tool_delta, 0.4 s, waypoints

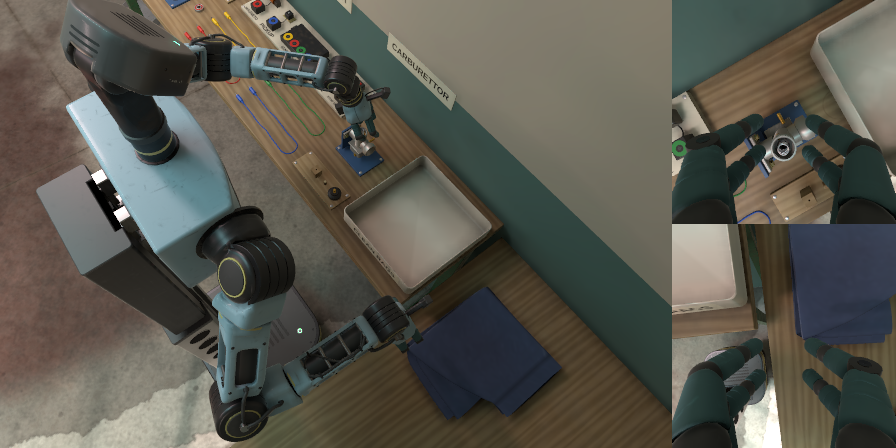R 147 1101 233, 25 96 15, 51 0 -86, 40, tips 19 -28 131, 19 28 131, -19 28 131, -19 -28 131. L 82 1073 758, 33 94 4, 11 0 -99, 41, tips 19 29 131, 19 -28 131, -19 -28 131, -19 28 131. Base. Camera 2074, 0 91 40, 100 0 0

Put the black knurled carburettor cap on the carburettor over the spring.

R500499499500500499501t500500500i500501500m500500500r500500500 L503505475499498488499t500500500i500500500m500500500r500500500 B500500500
